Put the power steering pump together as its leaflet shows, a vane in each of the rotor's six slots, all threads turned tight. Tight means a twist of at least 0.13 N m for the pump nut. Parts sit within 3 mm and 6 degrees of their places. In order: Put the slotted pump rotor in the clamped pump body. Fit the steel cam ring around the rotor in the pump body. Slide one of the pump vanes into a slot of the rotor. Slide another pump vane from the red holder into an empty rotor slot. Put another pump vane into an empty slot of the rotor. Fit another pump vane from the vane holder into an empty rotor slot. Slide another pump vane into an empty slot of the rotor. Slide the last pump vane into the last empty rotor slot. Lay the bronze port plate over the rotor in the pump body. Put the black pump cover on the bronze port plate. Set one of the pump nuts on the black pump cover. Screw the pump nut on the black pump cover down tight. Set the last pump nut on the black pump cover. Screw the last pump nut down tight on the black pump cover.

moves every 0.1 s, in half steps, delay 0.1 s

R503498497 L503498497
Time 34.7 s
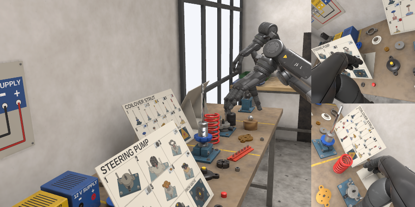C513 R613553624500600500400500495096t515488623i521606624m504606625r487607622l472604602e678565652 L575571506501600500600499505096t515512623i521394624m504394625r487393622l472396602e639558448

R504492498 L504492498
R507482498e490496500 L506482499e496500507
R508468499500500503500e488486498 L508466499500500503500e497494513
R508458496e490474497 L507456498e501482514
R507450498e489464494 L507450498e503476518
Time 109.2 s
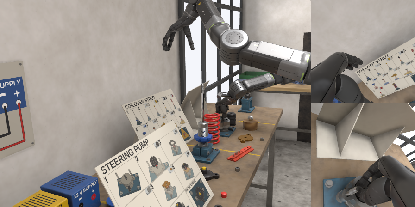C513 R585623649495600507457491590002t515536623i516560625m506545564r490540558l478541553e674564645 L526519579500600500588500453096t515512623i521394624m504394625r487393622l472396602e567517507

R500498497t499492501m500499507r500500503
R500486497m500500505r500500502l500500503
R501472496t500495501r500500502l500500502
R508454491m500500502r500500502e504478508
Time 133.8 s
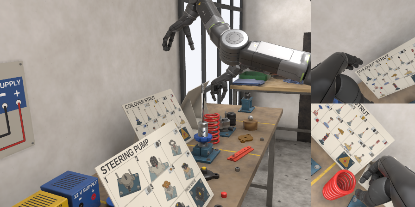C513 R573588610496600501406496534006t515532624i515562626m506544575r490541566l478539560e663559643 L526519579500600500588500453096t515512623i521394624m504394625r487393622l472396602e567517507

R491560389500524497500e420536455
R502570393500526497500
R514580395500528497500
R521586398500528497500
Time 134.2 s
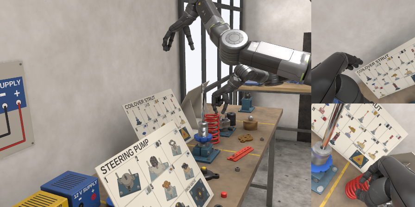C513 R573599592498600501412498548006t515532624i515562626m506544575r490541566l478539560e652565637 L526519579500600500588500453096t515512623i521394624m504394625r487393622l472396602e567517507

R526590402498528499500
R530592403498530499500
R531590406498530499500e465566420
R528582412500526497500
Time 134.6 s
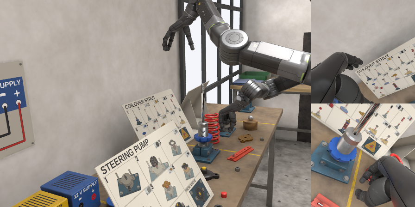C513 R578617573499600500423499564006t515532624i515562626m506544575r490541566l478539560e643578624 L526519579500600500588500453096t515512623i521394624m504394625r487393622l472396602e567517507

R524570424501522498500
R520554441500518500500
R513536462500512500500
R507520479
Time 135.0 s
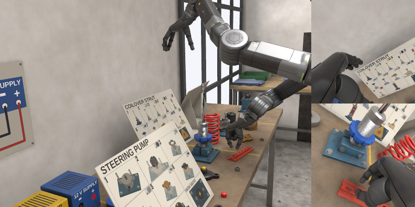C513 R582630560500600500433500574006t515532624i515562626m506544575r490541566l478539560e639589610 L525519579500600500588500453096t515512623i521394624m504394625r487393622l472396602e567517507

R505508491500502500500
hold
hold
hold
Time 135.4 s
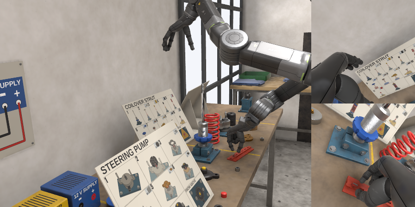C513 R583631558500600500434500575006t515532624i515562626m506544575r490541566l478539560e638591607 L525519579500600500588500453096t515512623i521394624m504394625r487393622l472396602e567517507

hold
R502498501
R503500503
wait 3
R496504499
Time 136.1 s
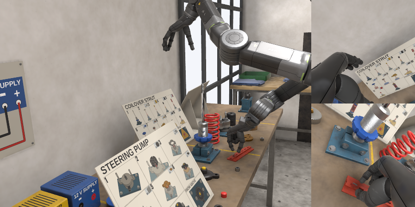C513 R583632558500600500434500575006t515532624i515562626m506544575r490541566l478539560e639591607 L525519579500600500588500453096t515512623i521394624m504394625r487393622l472396602e567517507

R492510501
R490516500
R493520499
R496518499
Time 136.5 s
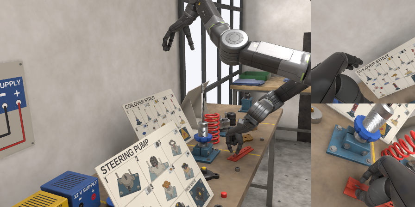C513 R581634559500600500434500575006t515532624i515562626m506544575r490541566l478539560e639591607 L525519579500600500588500453096t515512623i521394624m504394625r487393622l472396602e567517507

R500516500
hold
hold
hold
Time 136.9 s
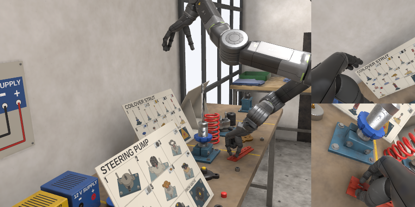C513 R581637559500600500434500575006t515532624i515562626m506544575r490541566l478539560e640592606 L525519579500600500588500453096t515512623i521394624m504394625r487393622l472396602e567517507

Rt500505500i501494500
hold
Rt500505500i501494500
Rt500504500i501494500
Rt500504500i500494499
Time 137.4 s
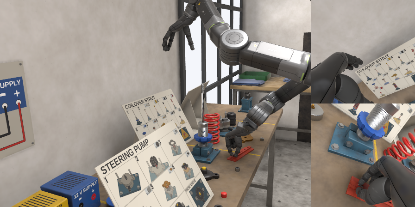C513 R581637559500600500434500575000t515536624i516556626m506544575r490541566l478539560e640592606 L525519579500600500588500453096t515512623i521394624m504394625r487393622l472396602e567517507

Rt500504500
R501492498t500501500
R501480498t501508497i501495498m500500498r500500499l501500499e492488504
R500468500t502513495i502492497m500500497r500500497l501500497
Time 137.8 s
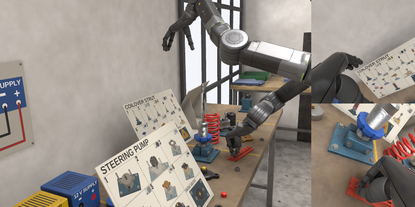C513 R581636559500600500434500575000t515536625i517551625m506544575r490541566l478539560e639592606 L525519579500600500588500453096t515512623i521394624m504394625r487393622l472396602e567517507

R499462502t502515495i502491497m500500497
R499468502m500500497r500500497
R500480503t502513496m500500497r500500497l501500498
Rm500500497l501500498
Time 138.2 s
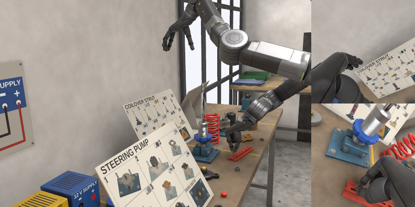C513 R580631559500600500434500575000t515538625i518550625m506544571r490541563l479539557e638590607 L525519579500600500588500453096t515512623i521394624m504394625r487393622l472396602e567517507

Rm500500497r500500497l501500498
R501498498m500500497r500500497l500500498
R502494501
R505472519501496498500m500500497r500501497l500500498
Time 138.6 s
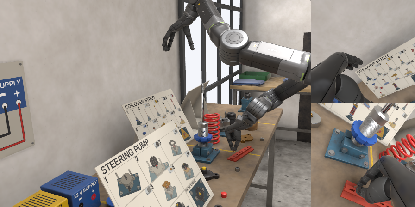C513 R580630559500600500434500575000t515538625i518551625m506544567r490540560l479540555e638589607 L525519579500600500588500453096t515512623i521394624m504394625r487393622l472396602e567517507

R508448543501490498500
R513426575501482498500e526452581
R518420601500474497500m500501498r499501498l500501499e546438602
R520416617503472497500e563430609
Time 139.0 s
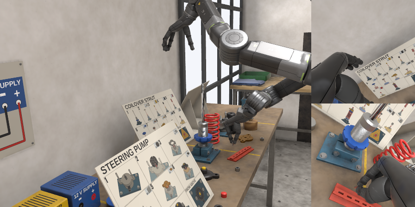C513 R581622566501600501430500571000t515538625i518550625m506544565r490541558l479540553e640585615 L525519579500600500588500453096t515512623i521394624m504394625r487393622l472396602e567517507

R522416619503470497500e578428600
R520416617503472497500r500502499l500501499e585430588
R518422616503472497500e591430578
R516436619504472495500e596436566
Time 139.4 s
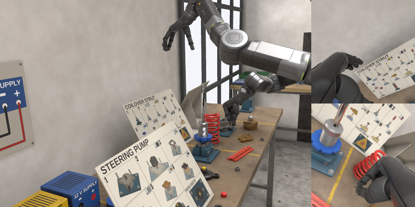C513 R585606590502600502417501556000t515538625i518550625m506545563r490542556l478541552e654571635 L526519579500600500588500453096t515512623i521394624m504394625r487393622l472396602e567517507

R512454624504470495500e600442554
R508480628505470497500
R504502633505472497500
R503522635507472495500
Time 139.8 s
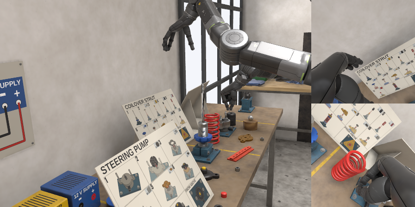C513 R587597614505600506408502539000t515538625i518550625m506545563r490543556l478541551e672560646 L526519579500600500588500453096t515512623i521394624m504394625r487393622l472396602e567517507

R503536635508472496500t503513496
R504544633507470498500
R505550629507472498500
R505554605506476499500
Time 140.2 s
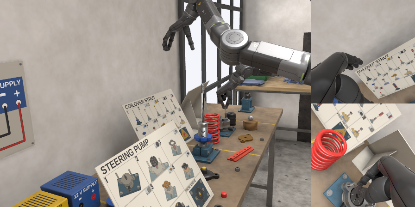C513 R588603640506599511402504521000t515538625i518551625m506545563r490543556l478541551e685558648 L526519579500600500588500453096t515512623i521394624m504394625r487393622l472396602e567517507

R505556576506482499500
R503548541
R501534514
hold
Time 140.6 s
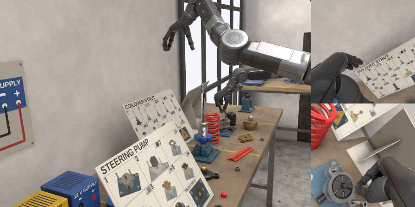C513 R588614657505599514400504509000t515538625i518551625m506545563r490543556l478541551e688559648 L526519579500600500588500453096t515512623i521394624m504394625r487393622l472396602e567517507

R501504496
hold
hold
hold
hold
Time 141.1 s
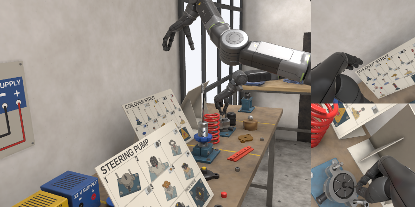C513 R588616657505599514400504509000t515538625i518551625m506545563r490543556l478541551e687560648 L526519579500600500588500453096t515512623i521394624m504394625r487393622l472396602e567517507

hold
R499496494
Rt503513495i500492497
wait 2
R503506500e500496500
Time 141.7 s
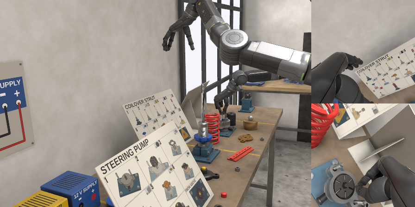C513 R588616657505599514400504509000t516538624i517551625m506545563r490543556l478541551e687560648 L526519579500600500588500453096t515512623i521394624m504394625r487393622l472396602e567517507

R504514501
R504518501
R503518500
R501514498
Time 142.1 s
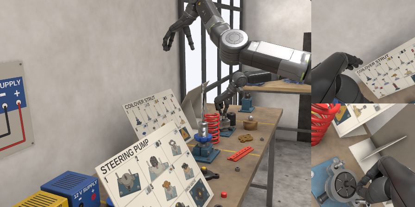C513 R588619658505599514400504509000t516538624i517551625m506545563r490543556l478541551e687560648 L526519579500600500588500453096t515512623i521394624m504394625r487393622l472396602e567517507

R501508498
R500504497
R499502494
R498502493
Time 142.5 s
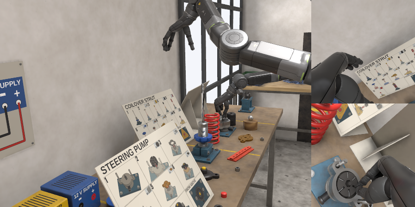C513 R588621658505599514400504509000t516538624i517551625m506545563r490543556l478541551e687561647 L526519579500600500588500453096t515512623i521394624m504394625r487393622l472396602e567517507

R498500493
R498498496496500505500
R501498498494500508500
R504498501487498513500
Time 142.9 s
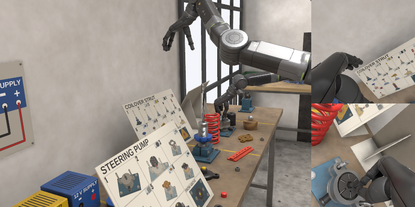C513 R588622657504599513400503509000t515538624i517551625m506545563r490543556l478541551e687561647 L526519579500600500588500453096t515512623i521394624m504394625r487393622l472396602e567517507

R506500502483498517500
R507500504483498517500
R507500504486500514500
R504502501491500508500
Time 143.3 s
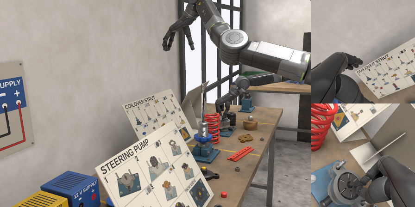C513 R588622658494600503401493508000t516538624i517551625m506545563r490543556l478541551e691561647 L526519579500600500588500453096t515512623i521394624m504394625r487393622l472396602e567517507

R501502498
hold
hold
Rt502507498i501496499
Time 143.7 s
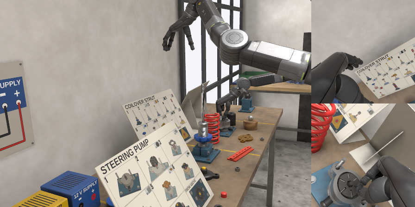C513 R589623658491600500401491508000t515538624i517551625m506545563r490543556l478541551e693562647 L526519579500600500588500453096t515512623i521394624m504394625r487393622l472396602e567517507

Rt501500500i500501500
Rt500499500
Rt500498500i499501500
Rt500497500i499502501
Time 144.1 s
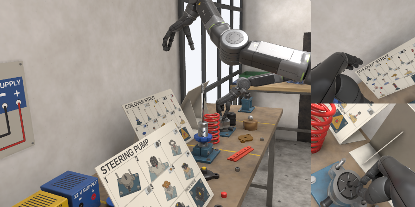C513 R588622658491600500401491508000t515537624i517551625m506545563r490543556l478541551e692562647 L526519579500600500588500453096t515512623i521394624m504394625r487393622l472396602e567517507

Rt500497500i499504501
Rt500491500i498513500m500499504r500498504l500500502
Rt500489500m500498507r500499503l500499503
Rt500488500i499507499m500499507r500498506l501498506
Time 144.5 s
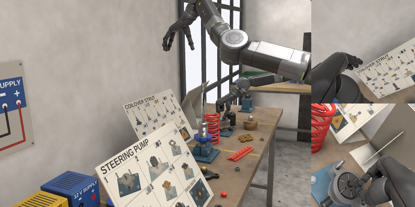C513 R588623658491600500401491508002t515534624i516558626m507544565r490542558l478541552e692562647 L526519579500600500588500453096t515512623i521394624m504394625r487393622l472396602e567517507

Rt500490501i500501500
Rm500501503r500500504l500500503
Rm500500502r500500502l500500502
Rm500500502r500500502l500500502
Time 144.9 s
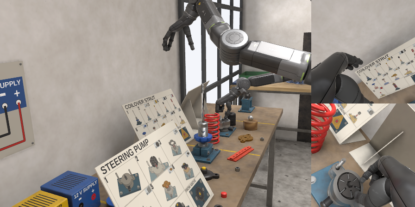C513 R588622658491600500401491508012t515526624i515562626m507544572r490541563l478540557e692562647 L526519579500600500588500453096t515512623i521394624m504394625r487393622l472396602e567517507

Rm500500502r500500502
Rt499497501r500500502
Rr500499501l501500501
Rt499498501r500499501
R503500497t499498501
R504494498500504497500
R507488498499512492500t499499501
R510486498498526480500
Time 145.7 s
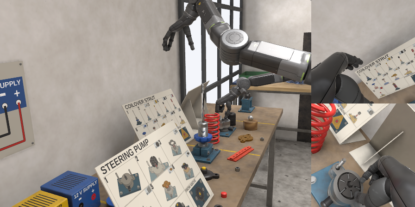C513 R589622658492600500401492509012t515526625i515562626m507544574r490540566l479539560e693562647 L526519579500600500588500453096t515512623i521394624m504394625r487393622l472396602e567517507

R514486496497540472500t500504500
R514492496496540473500t501506499
R510498498497530482500t501506499
R506502499499516489500t500505499
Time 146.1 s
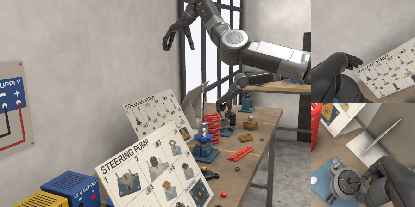C513 R592621657507600497405507530010t515528625i515562626m507544574r490540566l479539560e689561647 L526519579500600500588500453096t515512623i521394624m504394625r487393622l472396602e567517507

R504500498499506494500
Rt500501500
hold
R500496497
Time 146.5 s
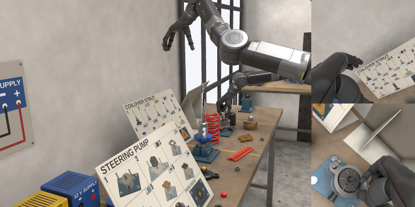C513 R593621658512599496408512537005t515532624i515562626m507544574r490540566l479539560e688561647 L526519579500600500588500453096t515512623i521394624m504394625r487393622l472396602e567517507

R500498497
R500500497
R501502498
R501504498
R501502496
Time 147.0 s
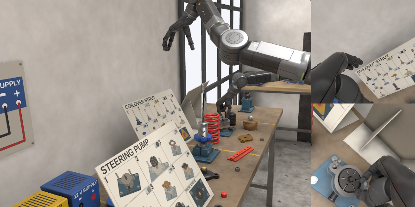C513 R592622657512599496408512536006t515532624i515562626m507544574r490540566l479539560e688561647 L526519579500600500588500453096t515512623i521394624m504394625r487393622l472396602e567517507

R501500493
R500498490
R500498490i500500499
R500496490
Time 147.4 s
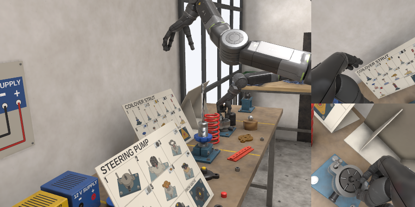C513 R592622657511599496408512536006t515532624i515562626m507544574r490540566l479539560e688561647 L526519579500600500588500453096t515512623i521394624m504394625r487393622l472396602e567517507

R502490491
R502484494
R501480498
R500482497i500500501
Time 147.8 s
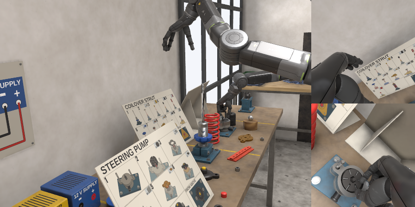C513 R593621656512599496408512536006t515532624i516561625m507544574r490540566l479539560e688561647 L526519579500600500588500453096t515512623i521394624m504394625r487393622l472396602e567517507

hold
hold
hold
hold
R501482498
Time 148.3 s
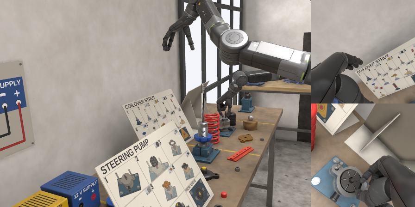C513 R593619656512599496408512536006t515532624i516561626m507544574r490540566l479539560e688560647 L526519579500600500588500453096t515512623i521394624m504394625r487393622l472396602e567517507

R501466498
R501448498
R500442497e501476506
R500448497
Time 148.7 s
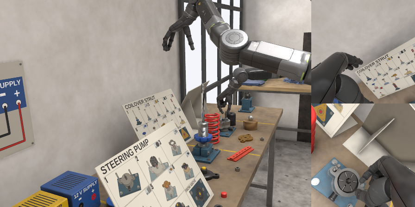C513 R593613656511599496408512536006t515532624i516561626m507544574r490540566l479539560e688559648 L526519579500600500588500453096t515512623i521394624m504394625r487393622l472396602e567517507

R501462496
R503480497
hold
R501496498
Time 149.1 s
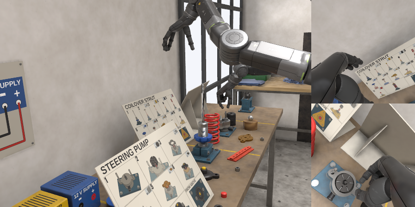C513 R593607656512599496408512536006t515532624i516561626m507544574r490540566l479539560e688556649 L526519579500600500588500453096t515512623i521394624m504394625r487393622l472396602e567517507

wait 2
Rt500499500i500502500m500500501
Rt500490502i500513502m499500511
Rt500474502i502527502m498514535
Rt500464500i505536500m497540547
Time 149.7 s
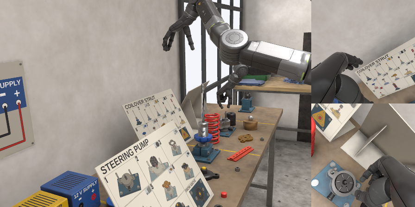C513 R593607656512599496408512536014t515527625i516569627m506543581r490540566l479539560e688555649 L526519579500600500588500453096t515512623i521394624m504394625r487393622l472396602e567517507

Rt500466497i506529498m499558538
Ri506519496m502543517
Rm502524502
Rm502511499
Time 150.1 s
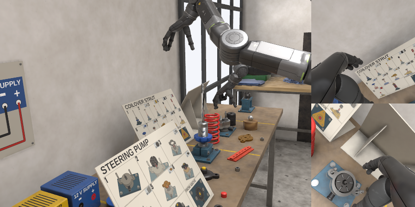C513 R593607656512599496408512536096t515489623i523603625m506599626r490540566l479539560e688556649 L526519579500600500588500453096t515512623i521394624m504394625r487393622l472396602e567517507

Ri501503499
R508498491t500504501i501496500m500497500
R520500482500502503500i501496500m500495500
R539504462502506504500t500506501i500497500m500495500
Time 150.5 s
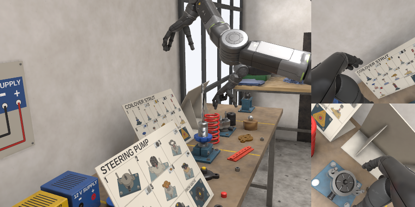C513 R593607655512599496408512536096t515490624i524600626m506602625r490540566l479539560e689555649 L526519579500600500588500453096t515512623i521394624m504394625r487393622l472396602e567517507

R561512441504510508500m500498500
R570524421505512509500i500504498
R568538411504514511500i500505498
R552554405505516509500t500504501i500506498m500497500l500500499
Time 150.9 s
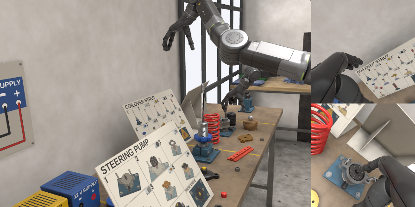C513 R604610644506600498410506543087t515495624i523595627m506599625r490540566l479539560e700554648 L526519579500600500588500453096t515512623i521394624m504394625r487393622l472396602e567517507

R536568406504516508500t500499500i501507498m500499500l500499500
R521574411504514508500t500499500i501504498
R512568422502512507500m500501500
R508554440502508504500i500502499m500501500
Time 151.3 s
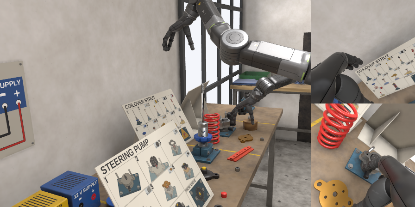C513 R611625625499600501415499553087t515495625i524596627m506598625r490540566l479538560e703562646 L525519579500600500588500453096t515512623i521394624m504394625r487393622l472396602e567517507

R506536458503506503500i500503498l500501500e481528495
R503520477i500504498
R500506490t500501500i500508498m500499500
Rt500506501i500506498m500497500r500500499l500500499
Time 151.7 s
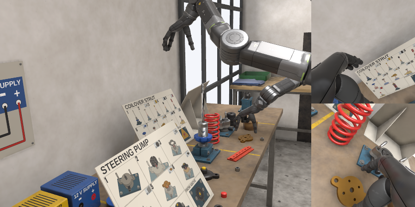C513 R612630620498600502416497555087t515495625i523595627m506599625r490540566l479539560e700565645 L526519579500600500588500453096t515512623i521394624m504394625r487393622l472396602e567517507

Rt500510501i500502499m500495500r500500497l501500497
Rt500511502i500497501m500495501
R501500498t500495499i500499499m500503500r500500501l500500501
R503510497i500500499l500500502
